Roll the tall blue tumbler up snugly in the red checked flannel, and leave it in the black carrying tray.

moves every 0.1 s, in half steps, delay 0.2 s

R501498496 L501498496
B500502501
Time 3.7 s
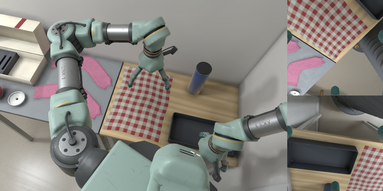C561 R564691299500600500416500555142t500418647i571541647m429541647e600572289 L513668369500600500583500445142t500582647i571459647m429459647e444622371

B499509505
B499519511
B498529517
B497537522
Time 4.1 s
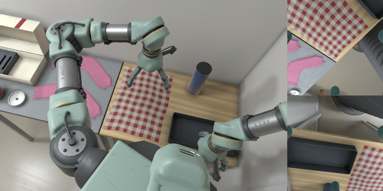C561 R562691300500600500416500554142t500418647i571541647m429541647e596572292 L510668370499600500584501446142t500582647i571459647m429459647e440622372

B496545527
L492498501 B496552530
B496557533
B495560535
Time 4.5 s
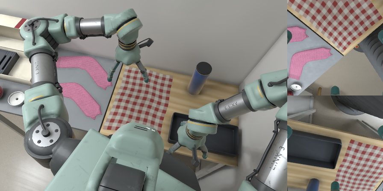C561 R541691313500600500412500548142t500418647i571541647m429541647e577572307 L485668379500600500588500452142t500582647i571459647m429459647e415622375

B494562537
B494562538
B494561537
B495559535
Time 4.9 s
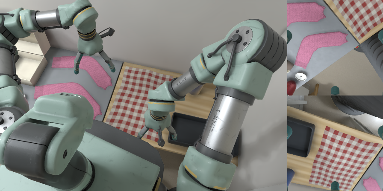C561 R512691328500600500408500538142t500418647i571541647m429541647e549572325 L449668388500600500592500461142t500582647i571459647m429459647e381622376

B495556532
B496550530
B497543526
B498535521
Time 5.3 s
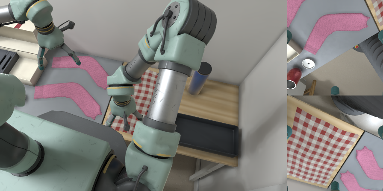C561 R483690338501600500404501530142t500418647i571541647m429541647e521572339 L415668392500600500595500470142t500582647i571459647m429459647e349622375

B498526515
B498516510
B499507504
hold
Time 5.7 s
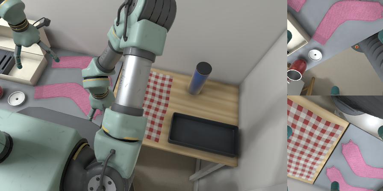C561 R469690343501600500403501525142t500418647i571541647m429541647e507572345 L398668393500600500597499475142t500582647i571459647m429459647e333622373

hold
hold
hold
hold
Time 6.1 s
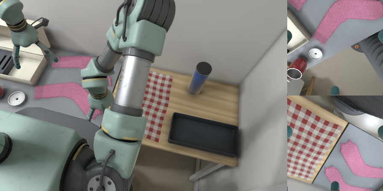C561 R470691342500600500403500525142t500418647i571541647m429541647e506572345 L399668393500600500597500475142t500582647i571459647m429459647e333622373

hold
hold
hold
hold
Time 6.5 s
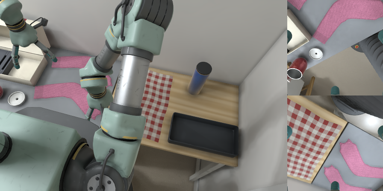C561 R468690342501600500403501525142t500418647i571541647m429541647e506572345 L397668393500600500597500475142t500582647i571459647m429459647e332622372

hold
hold
hold
hold
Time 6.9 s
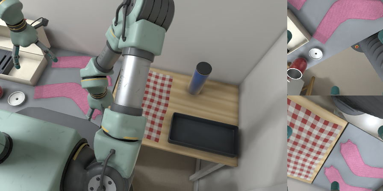C561 R469691342500600500403500525142t500418647i571541647m429541647e506572345 L398668393500600500597500475142t500582647i571459647m429459647e332622372

R501508496e502510500 L503506496e504510503
R503522496e502526500 L503520496e504524503
R503542496e502546502 L503540496e504544503
R503560496e501562506 L503558496e502560500
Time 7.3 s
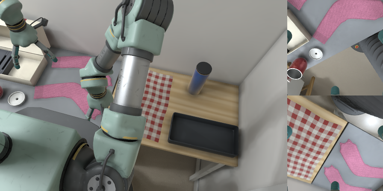C561 R469692342500600500403500525142t500418647i571541647m429541647e506573345 L398669393500600500597500475142t500582647i571459647m429459647e332623372

R503566496e499570506 L502566498e502564500
R503566496e499568506 L500564498e502564500
R501558496e500560502 L500556498e502558502
R501556496e500558500 L501554496e502558502
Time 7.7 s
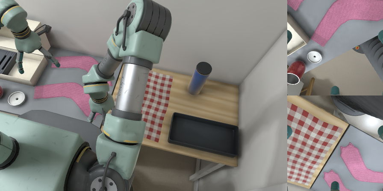C561 R469701342500600500403500525142t500418647i571541647m429541647e506583346 L398679393500600500597500475142t500582647i571459647m429459647e332633372

R501556496e502560500 L503554496e504558503
R503550496e503554496 L503550496e504556503
R503538496e503540492 L502536498e504546503
hold
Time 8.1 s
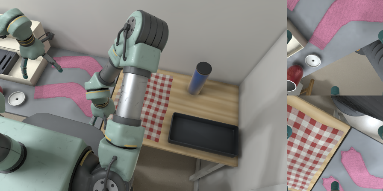C561 R469711342500600500403500525142t500418647i571541647m429541647e506592346 L398688393500600500597500475142t500582647i571459647m429459647e332642372

R501506496
hold
hold
hold
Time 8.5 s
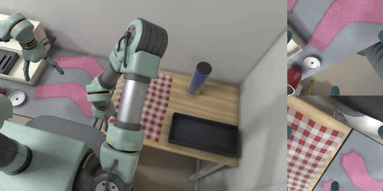C561 R469713342500600500403500525142t500418647i571541647m429541647e506594345 L398690393500600500597500475142t500582647i571459647m429459647e332645372

hold
R514506498499508506500t500502500i499499500m501499500
R526510502496518514500t500508503i490494504m510494504
R531512510494536529500t500503500i498499500m502499500
R525510520492552545500t500506502i492495503m508495503e668568468
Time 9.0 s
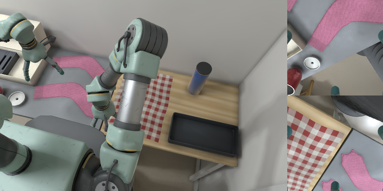C561 R469713342499600500404499526142t500419647i570540647m430540647e509595345 L398691393500600500597500475142t500582647i571459647m429459647e332645372

R520504531492562557500t500513503i482490504m518490504e712604443
R519498537493566566500t500500499i499500500m500500499e722626419
R522490544496566568500t500504500i494497501m506497501e705626398
R526484546502566571500t500491496i512507495m488507495e681630378
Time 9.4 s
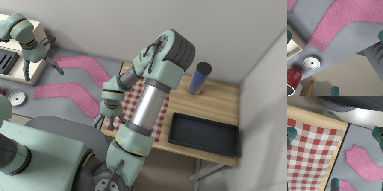C561 R472715346476597499416480551117t500431650i557533651m443533651e538608338 L398691393500600500597500475142t500582647i571459647m429459647e332645372

R532478547504566571500t500494498e657628365
R538474548508566572500e634630356 L499498496
R548472547508566572500e611632348
R556472544508566570500e586626349 Le506502503
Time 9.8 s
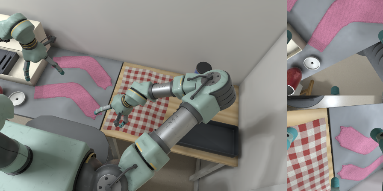C561 R475712353444582513451454574136t500423647i565538647m435538647e564627318 L398691393500600500597500475142t500582647i571459647m429459647e332645372

R565476540506568570500
R570478536505568567500e545618357
R564484529504562559500e528608375
R559490523501554549500e513600393
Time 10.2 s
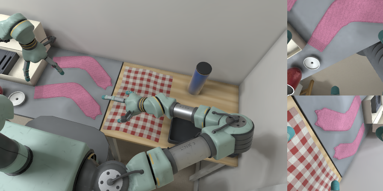C561 R483707361427556539499442581140t500422647i567539646m432539646e575645294 L398691393500600500597500475142t500582647i571459647m429459647e332645372

R552492516500546540500e503584409
R549494513499544538500e497576419
R553496512497546538500
R559498510494550540500
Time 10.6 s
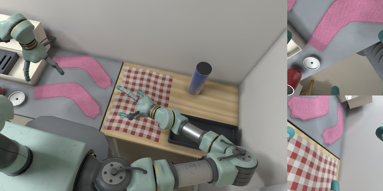C561 R493705366429535561538446575140t500422647i568539646m432539646e577660278 L398691393500600500597500475142t500582647i571459647m429459647e332645372

R571496510496556544500
R587496512495566550500e497518453
R605494515497572552500e497508461
R621494515499578550500
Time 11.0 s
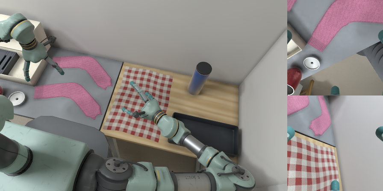C561 R503705368442523578567459562140t500422647i568539646m432539646e576666268 L398691393500600500597500475142t500582647i571459647m429459647e332645372

R633494519500580544500
R639494520501580538500
R640496524501578533500
R640498526504576527500
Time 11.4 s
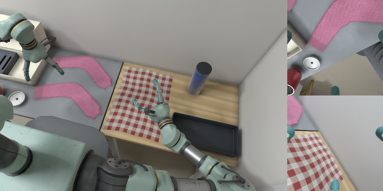C561 R522704371473512595594481529140t500422647i568539646m432539646e576666264 L398691393500600500597500475142t500582647i571459647m429459647e332645372

R639504528505576521500
R637512530504576515500
R635520531503574508500
R627528528502572502500
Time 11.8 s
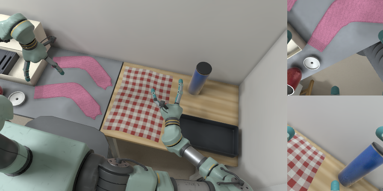C561 R545704375511509599599496489140t500422647i568539646m432539646e575670265 L398691393500600500597500475142t500582647i571459647m429459647e332645372

R610530524502564500500
R585528516504552501500
R553520510506534503500
R528512504504520503500
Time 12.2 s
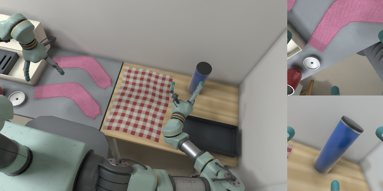C561 R566708379546508589589498454140t500422647i568539646m432539646e571679271 L398691393500600500597500475142t500582647i571459647m429459647e332645372

hold
hold
hold
hold
